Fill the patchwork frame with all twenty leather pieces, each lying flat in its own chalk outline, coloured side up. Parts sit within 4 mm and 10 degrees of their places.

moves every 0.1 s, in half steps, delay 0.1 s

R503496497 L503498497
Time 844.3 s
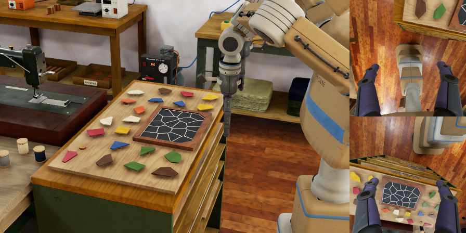C527 R564650623500600500492500400126t500426646i500574647e601554654 L542648537500600500509500600126t500575646i500426647e559561486

B501499503
B502498511
R501498499 B505496522
B507494532
B509493542
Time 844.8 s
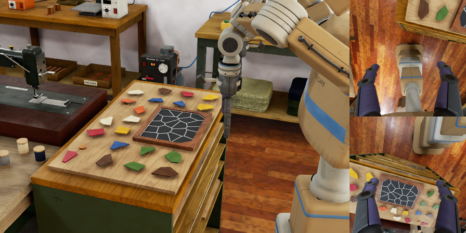C527 R557650620500600500497500400126t500426646i500574647e592554654 L540648534500600500503500600126t500575646i500426647e560561484

B512492552
B514490560
B515488567
B516488572
B518487577
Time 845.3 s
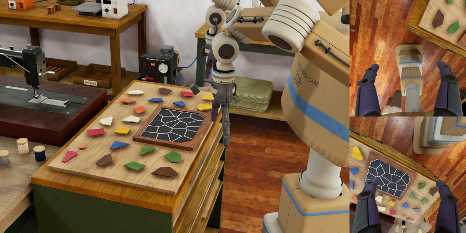C527 R534650609500600500518500402126t500426646i500574647e567554650 L536648521500600500482500598126t500575646i500426647e565561477

B518487579
B518487579
B518487579
B518486579
B517487574
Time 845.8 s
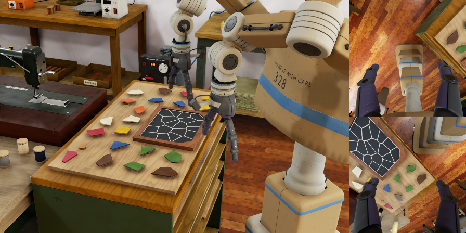C527 R507650586500600500545500411126t500426646i500574647e526554635 L534648502500600500455500589126t500575646i500426647e574561468

B516489569
B514490561
B512491553
B510492546
B508494536
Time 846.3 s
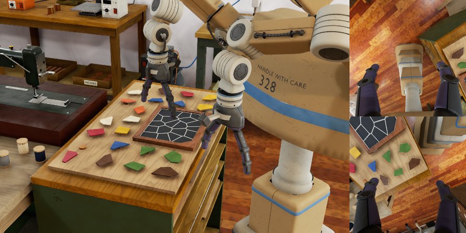C527 R490650560500600500566500425126t500426646i500574647e494554609 L537648485500600500434500575126t500575646i500426647e586561462

B505496524
B503497513
hold
hold
hold
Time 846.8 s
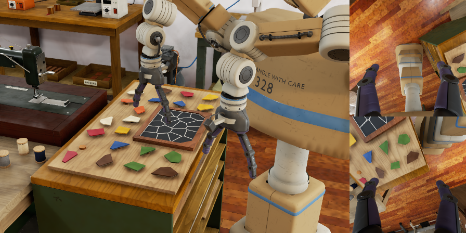C527 R487650555500600500570500428126t500426646i500574647e489554604 L538648483500600500430500572126t500575646i500426647e588561462

hold
hold
R503494500e503492494 L503494500
R503480500e511468491 L504480501e496492499
R504464501e517446488 L504464501e496480496
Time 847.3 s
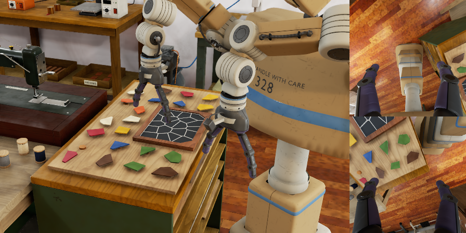C527 R487649555500600500570500428126t500426646i500574647e490551604 L538646483500600500431500572126t500575646i500426647e587560462

R504454501e515438490 L506456500e494470497
R506456500e510444490 L504458498e494470497
R503466500e507456490 L503468500e493480496
Re504478490 L503486500e493498499
hold
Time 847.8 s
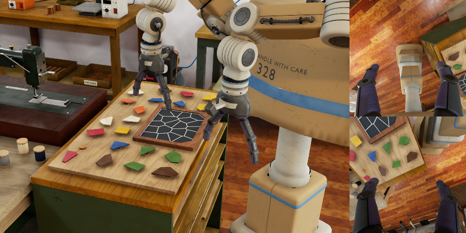C527 R488640555500600500570500428126t500426646i500574647e493539602 L538638483500600500430500572126t500575646i500426647e587554461

hold
hold
R504500501500502500500t500501500i500499500
R493522510500516500500t500512500i500488500e479524502
R479550522500534500500e462542505
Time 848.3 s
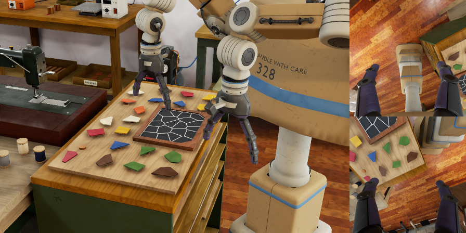C527 R487641556500600500568500427126t500426646i500573647e493539602 L538638483500600500431500572126t500575646i500426647e586554460

R465584541500556500500t500511499i500489499
R454606555499576501500t500507499i500490499
R448614570500590503500t500506500i500489500 L504498501
R446608578501598501500t500505500i500488500
R450594582500598503500t500506500i500488500
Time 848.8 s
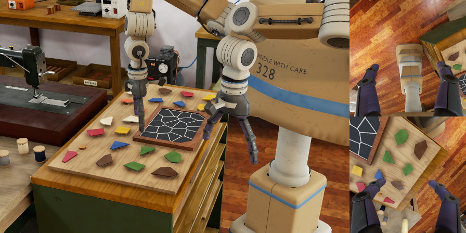C527 R474670571501600500502500400092t500443646i500552647e480560610 L538638483500600500431500572126t500575646i500426647e586554460

R453580588500596503500t500507500i500488500
R458564592500596503500t500508500i500488500
R459554596500598503500t500508500i500495500
R462542599501598501500t500508500i500495500
R465532604501596501500t500508500i500497500
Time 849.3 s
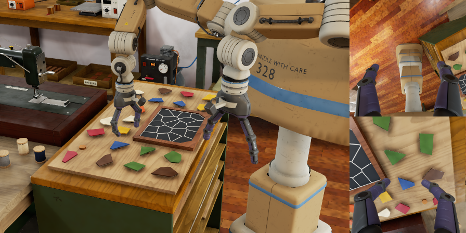C527 R462688596501600500423500436068t500455646i500539647e482577628 L538637483500600500431500572126t500575646i500426647e587554460

R472522608501596501500t500508500e537540565
R484514605501594501500t500499500i500495500e528506540
R489504597501586501500t500503500i500490499e518482519
R494498585501570501500i500498500e510476507
R499498562501548501500t500508499i500495499e507488507
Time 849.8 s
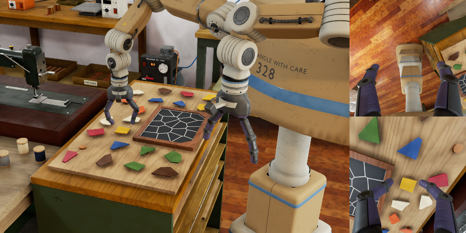C527 R456692622501600499401501512053t500461646i500531646e488579638 L538638483500600500431500572126t500575646i500426647e587555460

R501496537501528501500t500502500i500505500e504494504
R503496517501514501500
hold
hold
hold
hold
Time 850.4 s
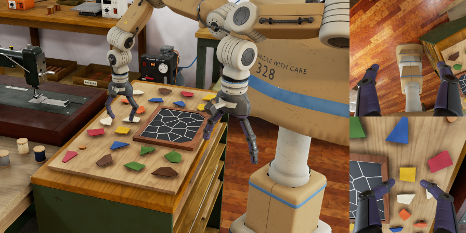C527 R455692627500600500403500525056t500463646i500536646e489577639 L538638483500600500431500572126t500575646i500426647e587554460

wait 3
R506492500
hold
R506494500
hold
hold
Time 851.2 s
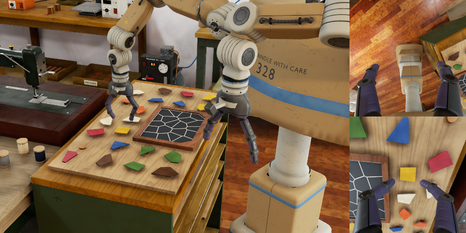C527 R456692627500600500403500525056t500463646i500536646e489577639 L538638483500600500431500572126t500575646i500426647e587554460

R504516501500502500500
R503536503
R504538504
R504528504
R504512501
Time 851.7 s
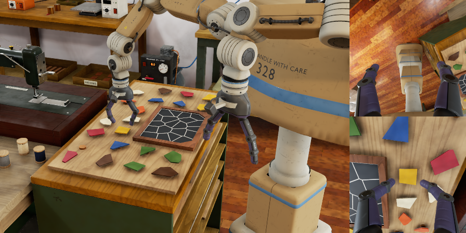C527 R456699627500600500403500526056t500463646i500536646e489585640 L538638483500600500431500572126t500575646i500426647e587554460

R506502500
hold
hold
hold
R504510501500502500500
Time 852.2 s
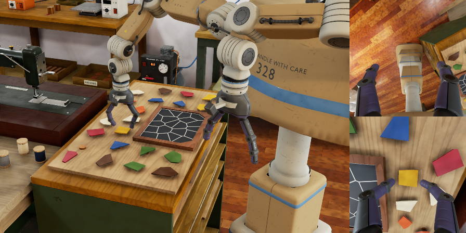C527 R456700627500600500403500526056t500463646i500536646e489586640 L538638483500600500431500572126t500575646i500426647e587554460

R504524501
R503526503
R501518501
hold
R506498500
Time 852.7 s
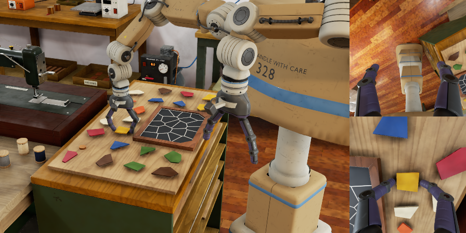C527 R456706628500600500404501527056t500463646i500536646e490594641 L538638483500600500431500572126t500575646i500426647e587554460

hold
hold
Rt500505500i500495500
hold
Rt500505500
Rt500505500i500496500
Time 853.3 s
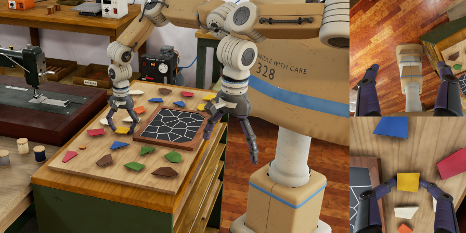C527 R456706628500600500404500527050t500467646i500533646e490594642 L538638483500600500431500572126t500575646i500426647e587554460

Rt500501500i500499500
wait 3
R503486500t500501500i500498500
R506474500500498500500
R513468501500486500500
R523466502500470500500
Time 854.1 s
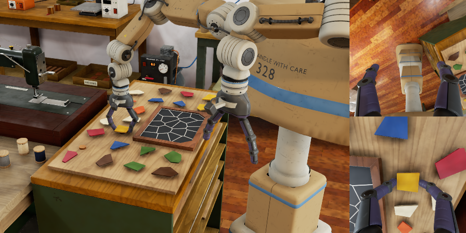C527 R456704627500600500403500526047t500468646i500532646e490591641 L538638483500600500431500572126t500575646i500426647e587554460

R534466502499450501500
R544468503499434501500
R551478504500422500500
R553488505500416500500
R554496504500414500500e494476483
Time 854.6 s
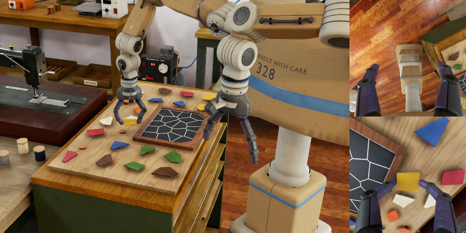C527 R464697628499600500403500477047t500468646i500532647e489576638 L538638483500600500431500572126t500575646i500426647e587554460

R551498504500416500500
R553498505501416499500
R551496504500418500500
R547500503500426500500
R538504503500436500500
